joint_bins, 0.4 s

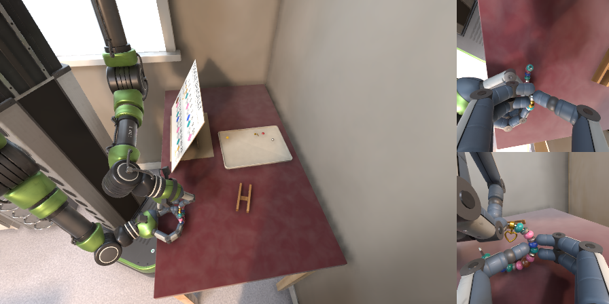R joints 12 -8 43 103 -83 -51, 407 -97 37, 91 40 -4, 40 -91 -9, 10, tips 0 -13 129, 12 13 131, -12 14 130. L joints -59 5 81 -51 -87 -93, 383 -63 76, 13 15 -98, 88 44 18, 0, tips 0 9 129, 12 -6 129, -12 -10 131. Torso joints 755. Base. Camera 625 -303 732, -20 61 -77, 94 35 2

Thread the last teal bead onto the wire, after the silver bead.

128 128 128 128 128 128 0 128 129 127 128 126 127 128 127 128 128 128 128 128 128 128 0 128 128 128 128 128 128 128 128 128 128 128 128 128
